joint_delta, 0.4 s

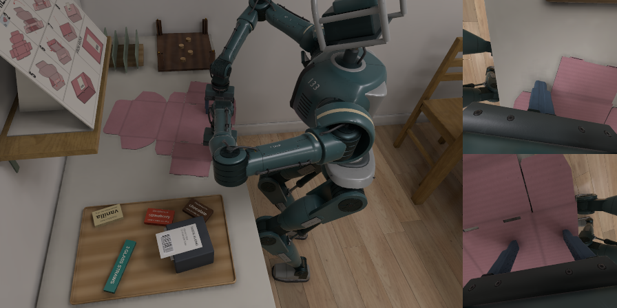R joints 103 38 -122 110 91 -63 -24, 419 -163 15, 1 0 -100, -100 -4 -1, 84. L joints 90 29 -104 112 83 -85 -5, 384 107 27, 1 15 -99, 100 3 1, 0. Torso joints 335. Base. Camera 308 908 953, 3 -67 -74, -99 -11 6

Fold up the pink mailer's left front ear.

R480495494486487515498499 L479491489483483513497501 T499
